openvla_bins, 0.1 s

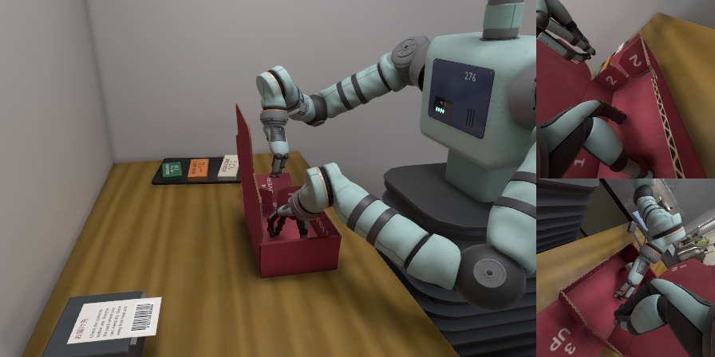R 18 -13 904, -14 79 59, 15 61 -78, 0, tips 12 33 104, 18 40 105, 3 41 104. L 47 138 844, -2 91 42, 65 33 -68, 80, tips 13 7 104, 18 -85 105, 3 -86 105. Base. Camera 481, 0 -91 -40

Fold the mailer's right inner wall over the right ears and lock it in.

125 123 139 117 128 126 57 128 124 128 128 131 128 128 131 128 128 128 128 128 128 128 204 128 128 128 128 128 128 128 128 128 128 128 128
